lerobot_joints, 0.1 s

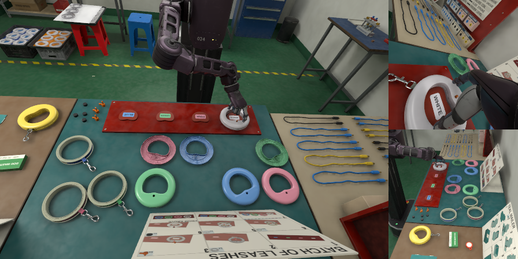R joints 84 8 -111 112 34 -65 87, 408 138 56, 4 3 -100, 80 59 5, 81, tips 14 -7 104, 20 87 105, 6 90 105, -9 34 56, -18 32 50. Torso joints 646. Base. Camera 992 -151 648, -63 11 -77, 6 99 10
{"j1.pos": 83.8, "j2.pos": 7.9, "j3.pos": -110.7, "j4.pos": 111.9, "j5.pos": 33.6, "j6.pos": -64.8, "j7.pos": 86.9, "grip.pos": 100, "thumb_x.pos": 13.7, "thumb_y.pos": -7.4, "thumb_z.pos": 103.9, "index_x.pos": 19.7, "index_y.pos": 86.9, "index_z.pos": 105.1, "middle_x.pos": 5.7, "middle_y.pos": 89.9, "middle_z.pos": 105.1, "ring_x.pos": -8.6, "ring_y.pos": 33.6, "ring_z.pos": 55.8, "little_x.pos": -18.3, "little_y.pos": 32.4, "little_z.pos": 50.0, "t1.pos": 646.1, "forward.pos": 0.0, "left.pos": 0.0, "turn_left.pos": 0.0}

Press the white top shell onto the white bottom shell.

{"j1.pos": 84.8, "j2.pos": 8.2, "j3.pos": -109.8, "j4.pos": 113.0, "j5.pos": 34.5, "j6.pos": -65.4, "j7.pos": 86.7, "grip.pos": 100, "thumb_x.pos": 12.6, "thumb_y.pos": -10.0, "thumb_z.pos": 103.4, "index_x.pos": 19.9, "index_y.pos": 88.8, "index_z.pos": 103.7, "middle_x.pos": 5.0, "middle_y.pos": 89.7, "middle_z.pos": 105.4, "ring_x.pos": -8.6, "ring_y.pos": 33.7, "ring_z.pos": 55.9, "little_x.pos": -17.8, "little_y.pos": 32.8, "little_z.pos": 49.3, "t1.pos": 646.5, "forward.pos": 0.0, "left.pos": 0.0, "turn_left.pos": 0.0}
